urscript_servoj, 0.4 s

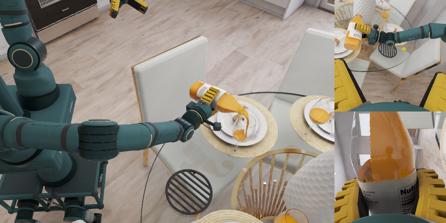R joints 15 64 25 82 115 38 85, 768 3 996, 71 70 -1, 12 -13 -98, 60. L joints 2 -7 -10 117 51 56 92, 467 191 1247, 46 -77 -43, -78 -59 22, 87. Torso joints 96. Camera 533 -663 1740, 5 64 -77, 100 -6 2
servoj([0.2548, 1.1226, 0.4331, 1.4314, 2.0032, 0.6556, 1.4860]) # right
rq_move(81) # right
servoj([0.0307, -0.1145, -0.1715, 2.0470, 0.8911, 0.9774, 1.6090]) # left
rq_move(1) # left
set_torso([0.096])

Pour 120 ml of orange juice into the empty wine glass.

servoj([0.2575, 1.1199, 0.4401, 1.4334, 2.0029, 0.6560, 1.5022]) # right
rq_move(109) # right
servoj([0.0308, -0.1167, -0.1715, 2.0489, 0.8910, 0.9771, 1.6087]) # left
